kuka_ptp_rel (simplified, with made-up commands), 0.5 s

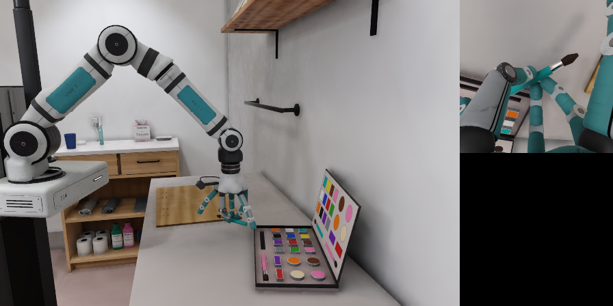R joints -16 39 99 0 42 -44, 596 154 58, 0 0 -100, 50 87 0, 10, tips 0 -13 147, 104 -34 136, 8 11 147, -8 10 147, -104 -34 136. Torso joints 663. Base. Camera 717 -851 474, -12 97 -20, 99 12 -2

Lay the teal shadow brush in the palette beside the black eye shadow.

PTP_REL {A1 3.33, A2 4.39, A3 -8.15, A4 0.17, A5 3.77, A6 17.46}
GRIP(0.0)
SET_thumb({thumb_x 0.0, thumb_y 1.0, thumb_z 0.0})
SET_middle({middle_x 1.1, middle_y 0.5, middle_z 0.2})
